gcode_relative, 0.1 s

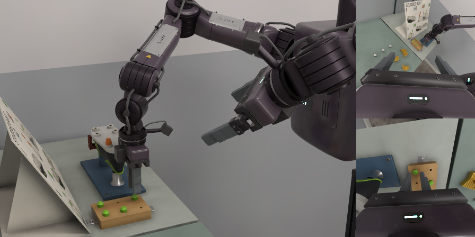R 514 -201 63, 0 -1 -100, -4 100 -1, 24. L 457 206 376, 36 -76 -55, -72 -60 36, 110. Base. Camera 808 945 656, -32 -89 -33, -94 34 -1

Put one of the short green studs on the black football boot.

T1 G91 G1 X0.2 Y-0.1 Z-0.5 A-0.2 B-0.1 C0.9 S23.7
